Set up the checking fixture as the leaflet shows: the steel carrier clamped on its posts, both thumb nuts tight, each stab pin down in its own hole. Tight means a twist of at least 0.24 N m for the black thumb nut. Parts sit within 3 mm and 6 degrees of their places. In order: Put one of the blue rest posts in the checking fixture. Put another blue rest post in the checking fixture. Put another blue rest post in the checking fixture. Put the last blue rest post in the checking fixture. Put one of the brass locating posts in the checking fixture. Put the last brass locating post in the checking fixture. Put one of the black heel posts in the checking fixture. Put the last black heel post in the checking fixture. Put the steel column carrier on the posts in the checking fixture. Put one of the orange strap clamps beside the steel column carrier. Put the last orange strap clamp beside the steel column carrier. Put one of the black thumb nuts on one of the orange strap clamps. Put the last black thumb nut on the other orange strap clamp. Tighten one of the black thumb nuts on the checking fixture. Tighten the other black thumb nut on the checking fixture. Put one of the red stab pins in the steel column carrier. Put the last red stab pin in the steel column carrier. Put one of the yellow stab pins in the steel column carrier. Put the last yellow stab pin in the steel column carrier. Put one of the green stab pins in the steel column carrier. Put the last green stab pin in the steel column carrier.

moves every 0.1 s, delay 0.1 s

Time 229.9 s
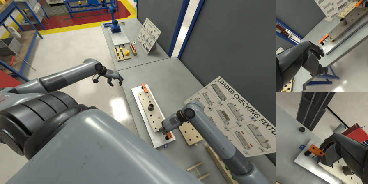C556 R543655286500600500406500465018t517530623i525565624m506565624r486543556e596602216 L458645364500600500404500473040t517481623i526425624m506425624r487460567e389572289

R500506500500501500500
R501505500
R500504500500501500500
R500505500
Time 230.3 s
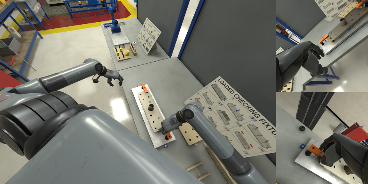C556 R543658286500600500406500466018t517530623i525565624m506565624r486543556e595603215 L458645364500600500404500473040t517481623i526425624m506425624r487460567e389572289

R500505500500501500500
R500505500
R500505500
R500505500501501500500
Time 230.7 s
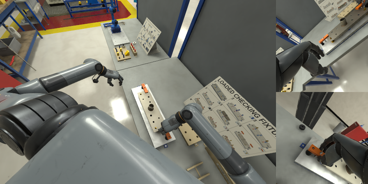C556 R543661286500600500405500467018t517530623i525565624m506565624r486543556e595603215 L458645364500600500404500473040t517481623i526425624m506425624r487460567e389572289

hold
R501501499500500500500
hold
hold
Rt502515495i499492498m500492497
